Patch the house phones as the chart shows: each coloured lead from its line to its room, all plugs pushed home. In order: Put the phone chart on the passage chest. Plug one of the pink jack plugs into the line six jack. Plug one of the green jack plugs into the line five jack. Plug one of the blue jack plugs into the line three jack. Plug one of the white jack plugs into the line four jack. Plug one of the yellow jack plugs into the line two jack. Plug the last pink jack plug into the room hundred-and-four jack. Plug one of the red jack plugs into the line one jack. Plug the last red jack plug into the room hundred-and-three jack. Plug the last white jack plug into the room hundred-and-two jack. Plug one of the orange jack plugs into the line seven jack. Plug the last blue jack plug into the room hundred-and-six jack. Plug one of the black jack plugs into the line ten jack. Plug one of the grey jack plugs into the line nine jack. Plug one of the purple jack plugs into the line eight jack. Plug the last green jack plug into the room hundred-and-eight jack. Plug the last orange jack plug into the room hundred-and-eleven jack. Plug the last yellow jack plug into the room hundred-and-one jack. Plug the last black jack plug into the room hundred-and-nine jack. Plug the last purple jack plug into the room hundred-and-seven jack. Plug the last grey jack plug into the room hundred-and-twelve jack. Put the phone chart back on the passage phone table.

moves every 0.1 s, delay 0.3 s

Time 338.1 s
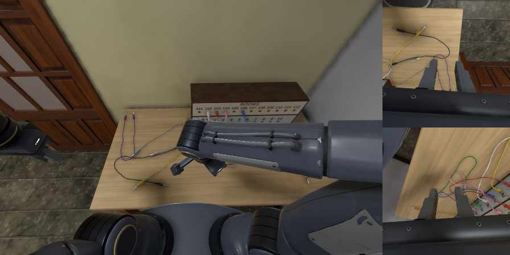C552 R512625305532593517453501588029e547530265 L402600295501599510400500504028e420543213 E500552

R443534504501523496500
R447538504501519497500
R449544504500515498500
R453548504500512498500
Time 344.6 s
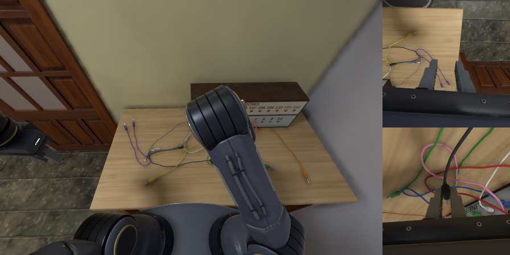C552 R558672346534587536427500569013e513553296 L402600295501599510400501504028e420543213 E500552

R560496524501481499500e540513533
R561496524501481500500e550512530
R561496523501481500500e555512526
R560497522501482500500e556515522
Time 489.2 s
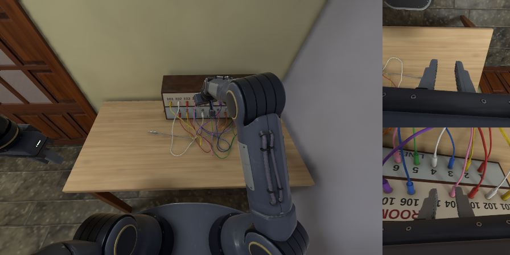C552 R509645398483587547406500466029e531552305 L403600294501599510400500504028e420544212 E500552

R433504482500470501506
R436514483500474500500e482522514
R439524483500478500500
R446535485500483501500
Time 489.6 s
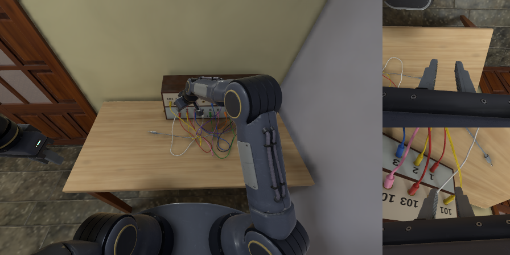C552 R478646390463587533433500426029e530557309 L402600294501599510400500504028e420544212 E500552

R455541488500488501500
R467537491500493501500
R476528493500496500500
R489513496
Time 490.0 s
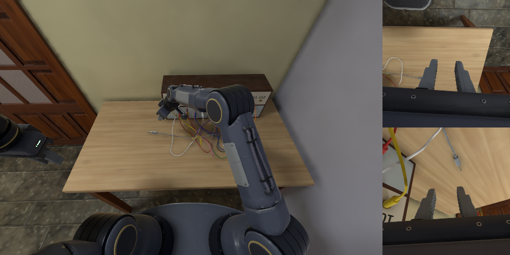C552 R457657385456587523453500412035e523566314 L403600294501599510400500504028e420544212 E500552

R497504498
R501499500501500501500
hold
hold
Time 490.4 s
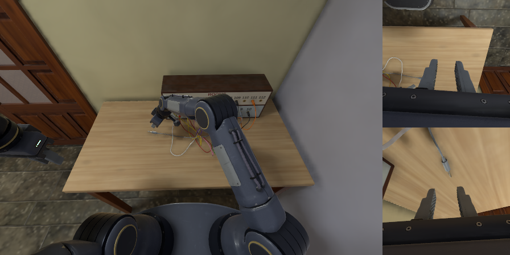C552 R449667383455587521458500409035e516575317 L403600294501599510400500504028e421544211 E500552

R497509501501503502506
R492521503502507504500
R488533504503510505500
R487536505503511506500
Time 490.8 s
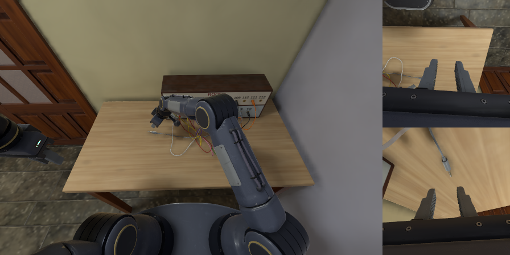C552 R448668383454586522457500410035e516576318 L403600294501599510400500504028e420544212 E500552

R491534503503508505500
R496528502502505503500
R499522500
R500519499
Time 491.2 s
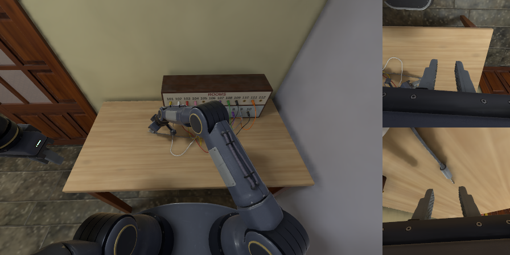C552 R443682385452582531445500416041e512586320 L403600294501599510400500504028e420544212 E500552

R500511499
hold
R501500499
R501499499500500500460
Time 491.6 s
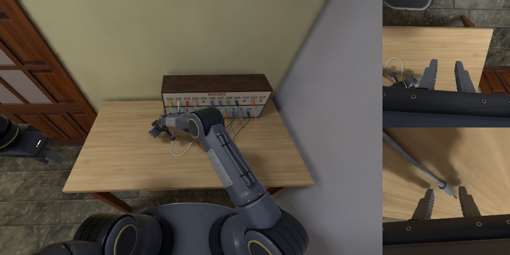C552 R442690385452581533443500418041e511591321 L403600294501599510400500504028e420544212 E500552

R501499499
hold
hold
R501499499
hold
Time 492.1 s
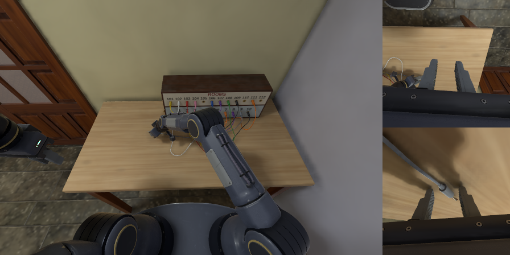C552 R442690385452581533443500418036e510592321 L403600294501599510400500504028e420544212 E500552

hold
hold
hold
hold
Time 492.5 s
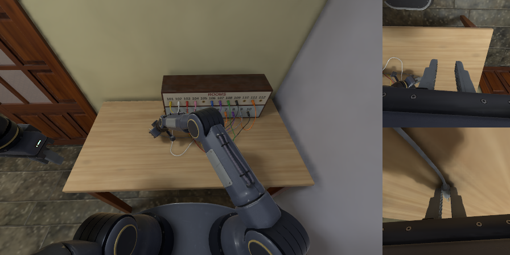C552 R442690386452581533443500418013e510592321 L403600294501599510400500504028e420544212 E500552

R501485495
R502470492
R505456492
R511453493500501500500
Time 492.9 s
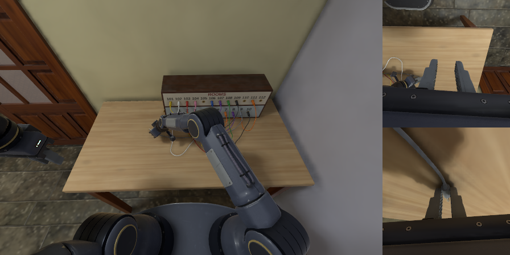C552 R442690385452581533443500418013e510592321 L403600294501599510400500504028e420544212 E500552

R521447497500502500500
R531444499500503500500
R539443502500503500500e527455482
R543444502500504500500
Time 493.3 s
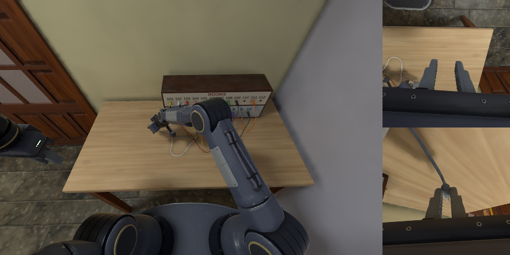C552 R445673382452581534443500418013e513579317 L403600294501599510400500504028e420544212 E500552

R546448503500505500500
R550452503500506500500
R556458504500508500500
R560465504500510500500
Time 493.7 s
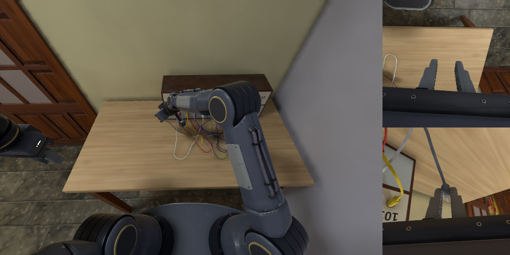C552 R463648383454581537438500422013e527557308 L403600294501599510400500504028e420544212 E500552

R564475505499511500500
R567482505500513499500
R570490506500514499500
R571494505500515500500
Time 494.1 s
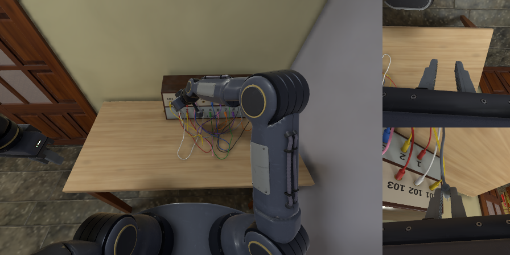C552 R483634385458580542429500429013e537548302 L403600294501599510400500504028e420544212 E500552

R572498505500516500500e521493489
R570499504500516500500e517495490
R571500504500516500500
R571500504500516500500
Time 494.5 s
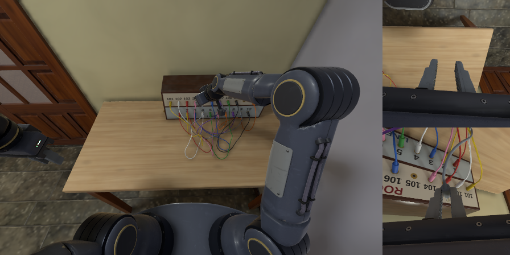C552 R511631388467581549417500445013e549542296 L402600294501599510400500504028e420543212 E500552

R570500504500515499500
R571500504500515499500
R570504504500514500500
R569509504500513500500
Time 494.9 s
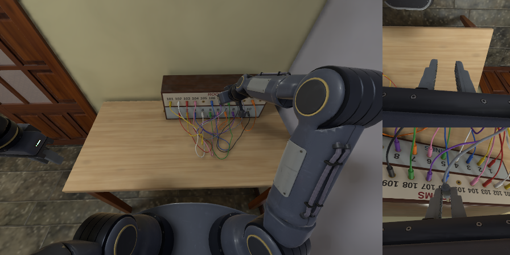C552 R544631390481581556405500467013e559541292 L402600294501599510400500504028e420544212 E500552

R567515503500511500500
R564520503500510499500
R563526503500508499500
R559529504501506500500e528522516
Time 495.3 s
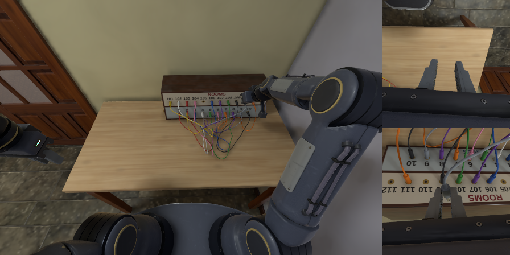C552 R569634392490581558401500484013e565542293 L402600294501599510400500504028e420544212 E500552

R550529507501505500500
R538526511
R521520518500502499500
R508514520
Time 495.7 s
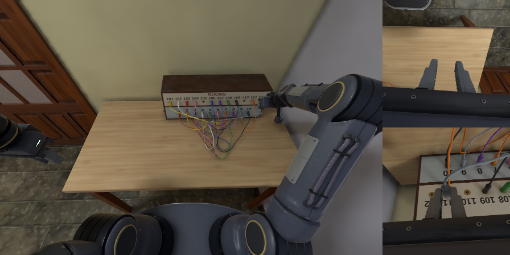C552 R596646395497581559400500495013e578552301 L402600294501599510400500504028e420544212 E500552

R500507514
hold
hold
hold
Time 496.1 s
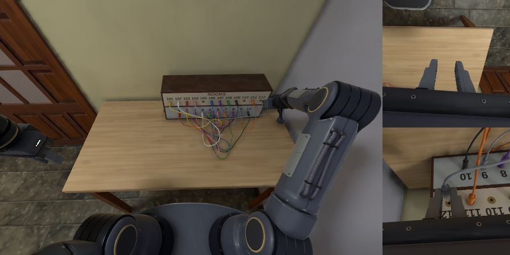C552 R601653402498581558400500497013e580560308 L402600294501599510400500504028e420544211 E500552

R500499502
R500498506
R499498507
R500498507
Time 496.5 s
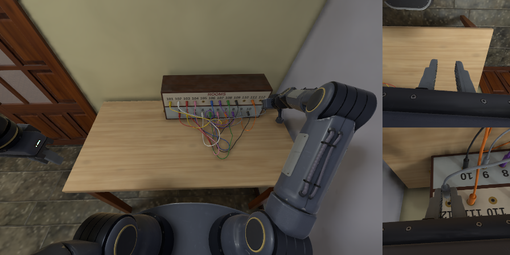C552 R601653403499581559400500497013e580560308 L402600294501599510400500504028e420544212 E500552

R500499505
R500500504
R500499504
R500499504
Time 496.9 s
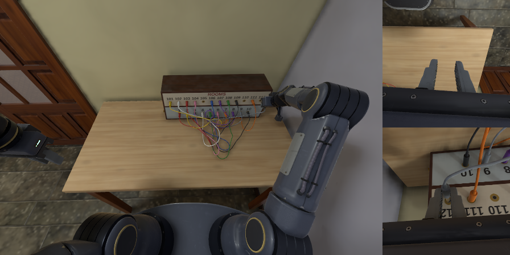C552 R601653406498581558400500497013e579562310 L402600294501599510400500504028e420544212 E500552

hold
hold
hold
R501499503
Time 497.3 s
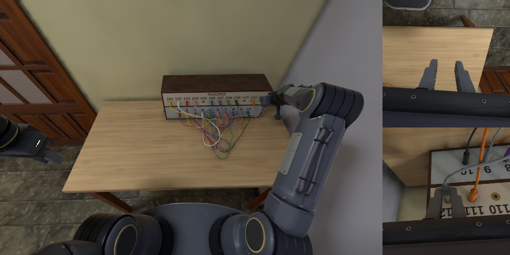C552 R601653407498581558400500497013e579563311 L402600294501599510400500504028e420544212 E500552

R500499507
R500499510500500500500
R500498512
R501498513
R501498513
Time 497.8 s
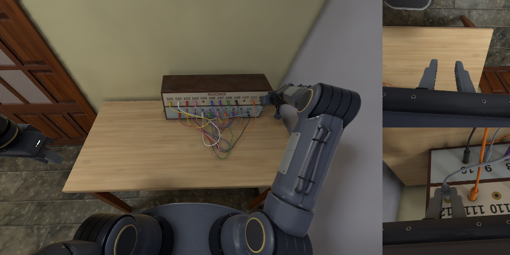C552 R601653409498581558400500497013e578565313 L402600294501599510400500504028e420544212 E500552

R501498514
R501497515
R501497513
R501497510
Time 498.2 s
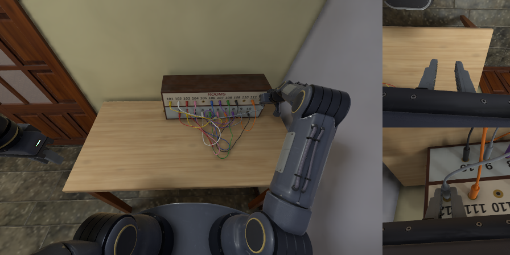C552 R601653413497582557400500496013e577568316 L402600294501599510400500504028e420544212 E500552

hold
R502497509
hold
hold
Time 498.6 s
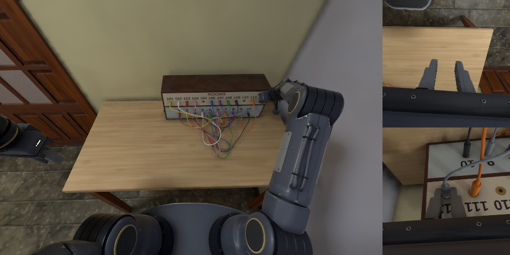C552 R601653415498583556400500496013e576569317 L402600294501599510400500504028e420544212 E500552

hold
R501498505
R501498502
R501498500
R501499499502500500516
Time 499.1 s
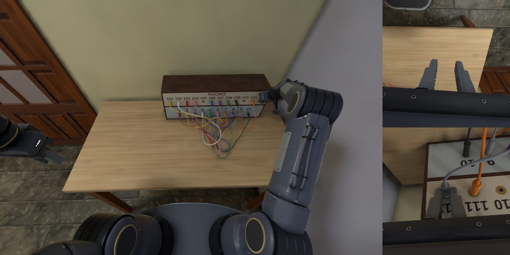C552 R601653415498583556400499496013e577569317 L402600294501599510400500504028e420544212 E500552

hold
hold
hold
hold
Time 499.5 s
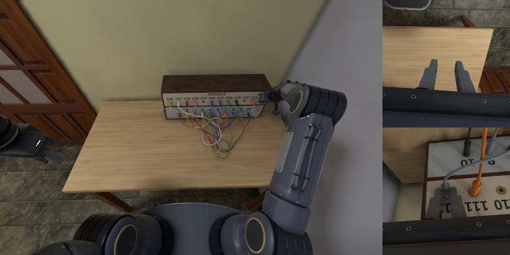C552 R601653414498581558400500496013e577568316 L402600294501599510400500504028e420544212 E500552

hold
hold
hold
hold
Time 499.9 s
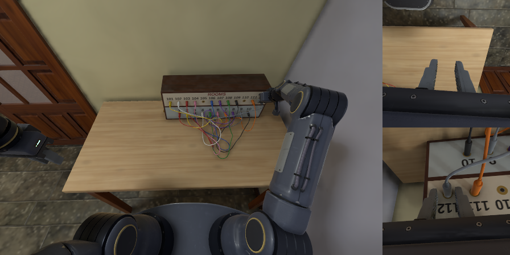C552 R601653414498581559400500496029e577568316 L402600294501599510400500504028e420544212 E500552

hold
R499499499
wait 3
R499490490 L512503502
R498481480 L525506505499500500500
R493475471 L539510508498499500500
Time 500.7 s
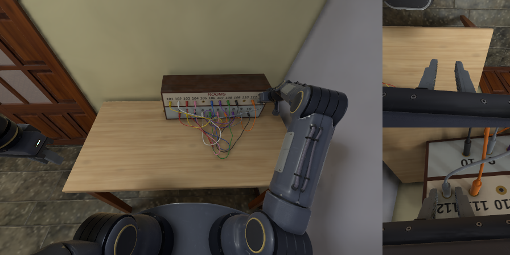C552 R601653414498581559400500496029e577568315 L402600294501599510400500504028e420544212 E500552

R487477465499500500500 L547513511498499500500
R478479458 L552515513498499500500
R471481451498501500500 L554515513498499500500
R467482448498501500500 L555515513498499500500
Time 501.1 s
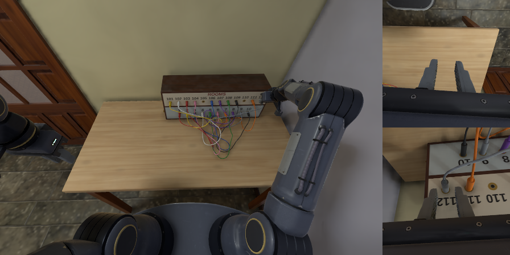C552 R599646406498581559400500497029e576556307 L414603297500600508400500503028e419542215 E500552

R466482449498501500500 L554514513498499499500
R466482449497500500500 L555515514498499499500
R466482447497500500500 L556515514498499499500
R467483448 L554514513498499499500
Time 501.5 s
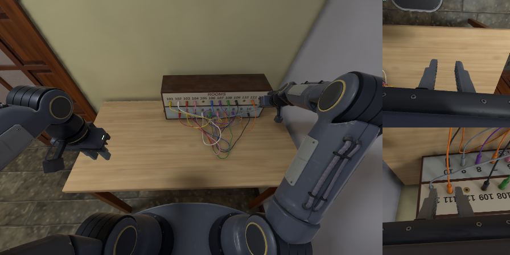C552 R589639389499582557400500497029e572545294 L433609302499600505400499502028e418539223 E500552

R466483448498501500500 L551513512498499499500
R468483452497501500500e502488449 L539510509
R472484457e519496451 L526507506
R474485458498500501500e537504453 L516503503500500499500
